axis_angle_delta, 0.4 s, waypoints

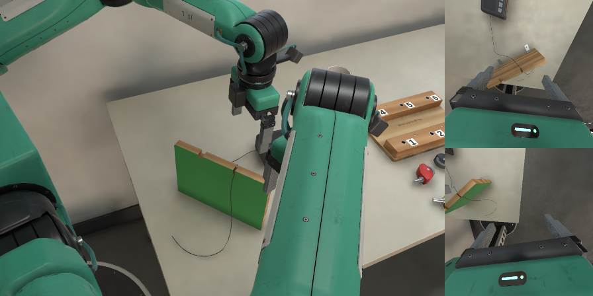R 417 -401 342, 0 0 -100, 0 -100 0, 110. L 526 -174 275, -1 0 -100, -25 -97 1, 110. Camera 119 -571 821, 44 52 -73, 78 -62 3

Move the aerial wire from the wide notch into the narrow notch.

done
